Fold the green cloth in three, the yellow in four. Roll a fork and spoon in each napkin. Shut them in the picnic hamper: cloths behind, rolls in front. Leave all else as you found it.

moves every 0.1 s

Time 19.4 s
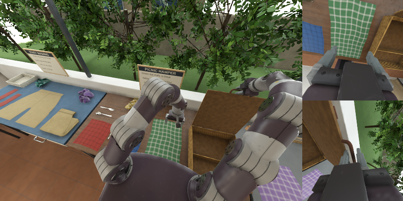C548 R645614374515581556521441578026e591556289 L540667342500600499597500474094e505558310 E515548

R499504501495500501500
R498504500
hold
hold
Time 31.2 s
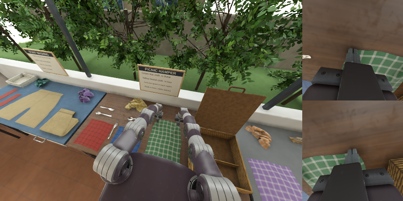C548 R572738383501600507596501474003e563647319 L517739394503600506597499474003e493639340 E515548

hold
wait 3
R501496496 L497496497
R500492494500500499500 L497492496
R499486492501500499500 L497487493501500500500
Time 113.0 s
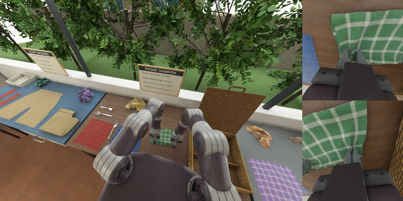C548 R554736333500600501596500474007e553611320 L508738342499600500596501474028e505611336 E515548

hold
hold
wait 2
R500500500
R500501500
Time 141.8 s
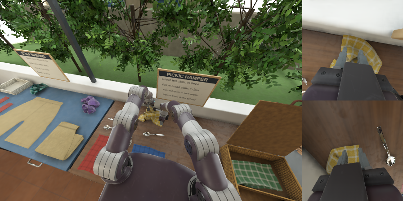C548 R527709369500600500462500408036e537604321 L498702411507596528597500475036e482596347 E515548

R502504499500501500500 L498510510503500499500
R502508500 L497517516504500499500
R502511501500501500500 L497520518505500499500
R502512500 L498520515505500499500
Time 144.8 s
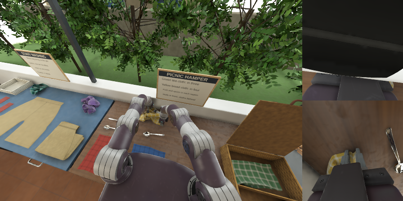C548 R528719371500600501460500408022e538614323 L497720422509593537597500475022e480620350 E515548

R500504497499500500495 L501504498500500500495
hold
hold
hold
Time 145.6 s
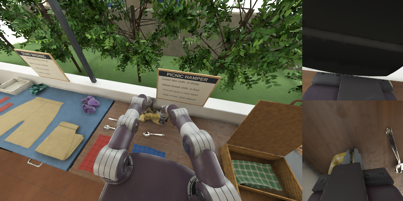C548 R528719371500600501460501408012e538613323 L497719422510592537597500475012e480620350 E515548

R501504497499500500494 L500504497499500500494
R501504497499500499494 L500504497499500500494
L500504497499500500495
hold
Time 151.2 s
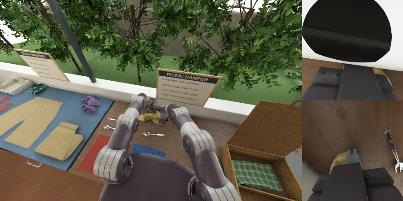C548 R528717370500600500460500408003e538611321 L496717420510593536597500475002e480615349 E515548

R503473499501496500500 L498473489
R505471500502492500500 L498471488501500500500
R508471502504487499500 L498471487
R510472503505483498500 L498472487
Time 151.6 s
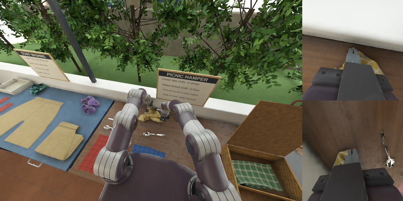C548 R530706371501600503470503405003e539600320 L495706416510592538597500475002e480601348 E515548

R511472503505481498500 L499473487500500500500
R512473502505481499500 L499474488
R513474502505482499500 L500474488501500500500
R514474501506482498500 L500475487
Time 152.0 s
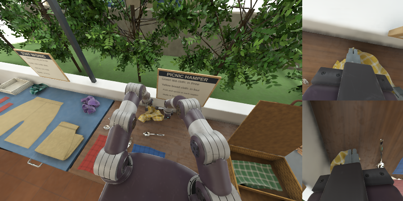C548 R535695372500599511497511401003e542589317 L495696411510592538597500475002e480588345 E515548

R514474501506481498500 L500474487
R513474501505481498500 L499474487500501500500
R511473501505482498500 L499473487501501500500
R510472500505482497500 L499473488501500500500
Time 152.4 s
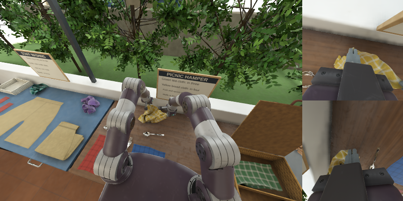C548 R540684373499598519525519405003e546579313 L494685406510591539597500475002e479577340 E515548

R510471499505482496500 L500472488501500500500
R509470499506482495500 L500471487501500499500
R509470499506483494500 L500470486502500499500
R509470499506483494500 L499470486
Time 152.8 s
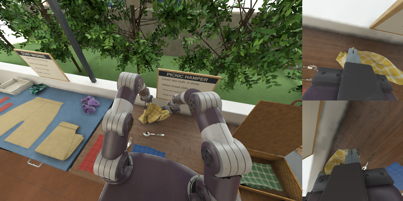C548 R543672373499596527550524417003e548569307 L494673401511590542597500475002e478566334 E515548

R509470499505483494500 L499470486501500500500
R508470499505483494500 L500470487502500500500
R507469499506482494500 L501469487
R507468499506482494500 L501468487501500499500
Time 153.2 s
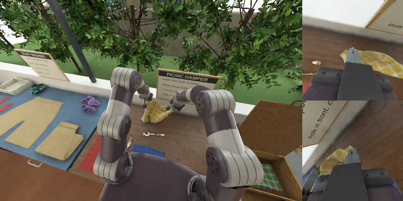C548 R547659373499594535571525434003e550560300 L494660396511589544597500475002e476556325 E515548

R507467499506484494500 L500468488502500499500
R506467499505485494500 L500468488
R505467499505487494500 L500467489502500500500
R505466498505489494500 L500466489502500499500
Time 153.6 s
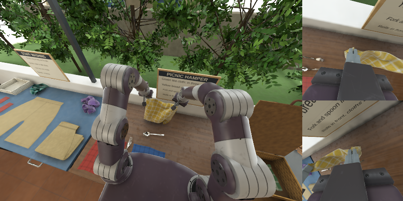C548 R549646373499591542586522454003e552553293 L494647392512588546597500475002e474548315 E515548

R504465496505491495500 L500465489502500499500
R504465495505491495500 L500465489502500499500
R503465495504491495500 L500465490
R503466495504492495500 L500466491502500499500
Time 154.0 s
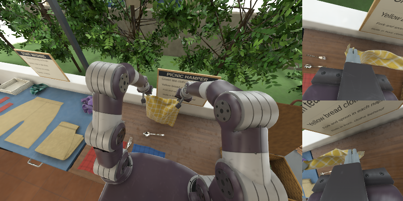C548 R551631372499587548593518468003e553547284 L494632388513586549597499475002e472541305 E515548

R502470496504493496500 L500470493
R501476496503494496500 L500475494
R500481497502495497500 L500482495501500500500
R500487497501497498500 L501487497
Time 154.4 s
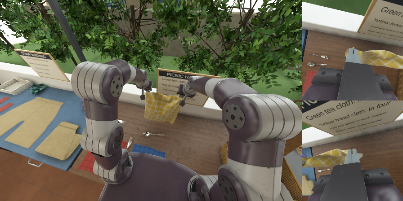C548 R551621371500585552596514477003e553543278 L494622385514585551597499475002e470537298 E515548

R501493498 L500493498
L500497499
R500499499
hold
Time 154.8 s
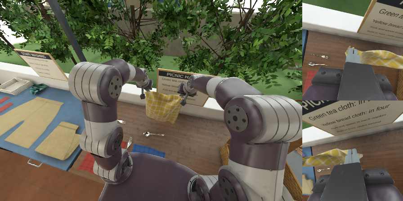C548 R552619370500585552597514478003e553543277 L494620385514585551597499475002e470537297 E515548

hold
R500499499501499500500
R500499499
hold
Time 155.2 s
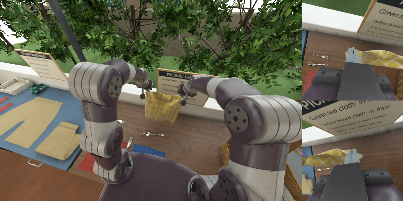C548 R552619370499585553597514479003e553543277 L494620385514585551597499475002e470537297 E515548

hold
hold
hold
hold
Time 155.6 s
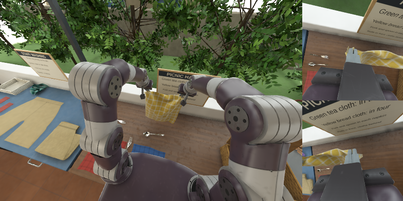C548 R552619370499585553597514479003e553543277 L494620385514585551597499475002e470537297 E515548

hold
hold
hold
hold
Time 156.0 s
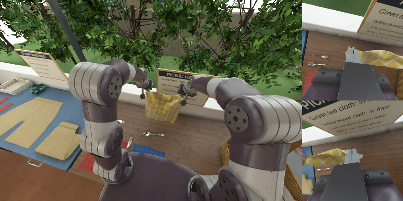C548 R552619370499585553597514479003e553543277 L494620385514585551597499475002e470537297 E515548

hold
hold
hold
hold
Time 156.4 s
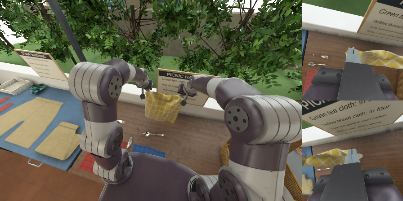C548 R552619370499585553597514479003e553543277 L494620385514585551597499475002e470537297 E515548

hold
hold
hold
hold
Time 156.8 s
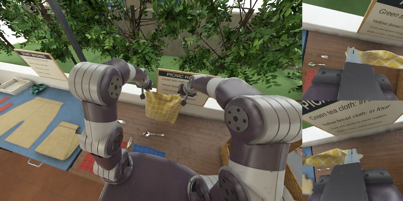C548 R552619370499585553597514479003e553543277 L494620385514585551597499475002e470537297 E515548

hold
hold
hold
hold
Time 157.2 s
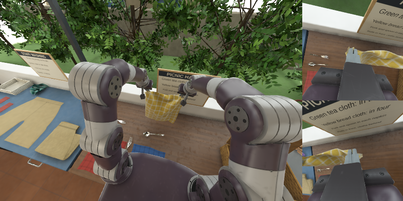C548 R552619370499585553597514479003e553543277 L494620385514585551597499475002e470537297 E515548

hold
hold
hold
hold
B499498500
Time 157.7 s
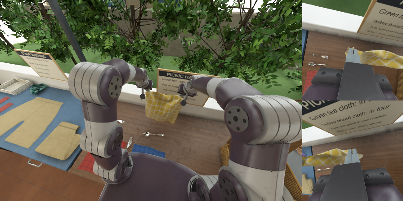C548 R552619370499585553597514479003e553543277 L494620385514585551597499475002e470537297 E515548

B495491500
B488481500
B481470500
B476460500
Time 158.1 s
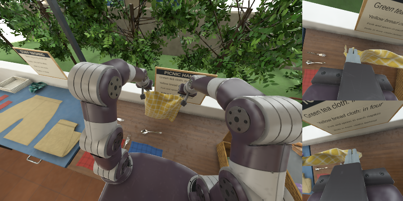C548 R552619369500585553597514479003e553542276 L495620384514585551597499475002e469537296 E515548

B471452501
B468447501
B466444500
B466444500
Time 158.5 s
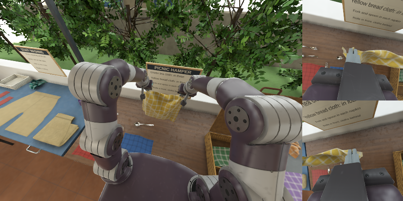C548 R552619370499585553597514479003e550542279 L494620385514585551597499475002e467537299 E515548

B467445500
B469449501
B473455501
B478463500
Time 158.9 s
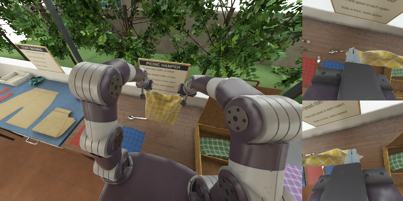C548 R551619371499585553597514479003e550543280 L494620386514585551597500475002e467537300 E515548

B484473500
B490484500
R496500502
hold
